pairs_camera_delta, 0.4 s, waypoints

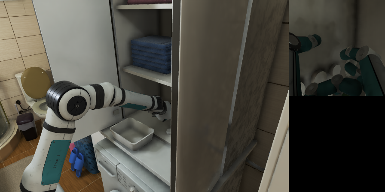R 136 100 1104, 35 24 90, 93 -22 -30, 73, tips 0 -55 146, 22 -7 146, 13 19 147, -33 44 147, 20 7 93. Camera 660, -5 -90 -44

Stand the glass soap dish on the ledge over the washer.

position x=+153 y=-19 z=+58 rotation rx=-0.6 ry=-9.2 rz=-1.0 grip=-1 thumb thumb_x=+0 thumb_y=-1 thumb_z=+0 index index_x=+0 index_y=+0 index_z=+0 middle middle_x=+0 middle_y=+0 middle_z=+0 ring ring_x=+0 ring_y=+0 ring_z=+0 little little_x=+0 little_y=+0 little_z=+0
